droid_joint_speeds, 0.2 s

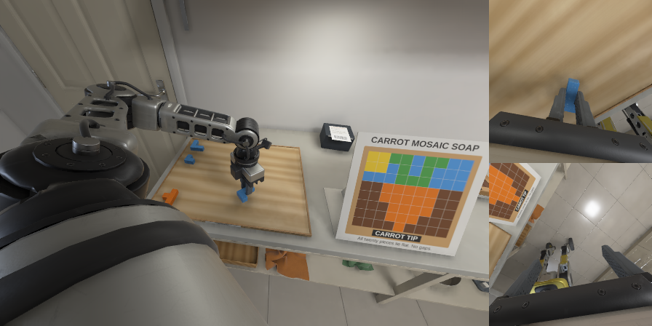R joints -17 136 40 104 -45 91 -142, 366 -255 393, 0 0 -100, 0 -100 0, 110. L joints 61 78 -80 120 -105 76 33, 343 335 58, 2 0 -100, -17 -99 0, 18. Torso joints 480. Base. Head 49 42. Camera 95 63 500, 49 56 -67, 75 -66 0

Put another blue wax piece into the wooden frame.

[-0.01, 0.01, 0.00, -0.01, 0.00, 0.00, 0.00, 0.00, 0.30, 0.19, 0.36, 0.24, 0.41, 0.52, 1.19, 1.00, 0.000, 0.000, 0.000, 0.00, 0.00, 0.00]
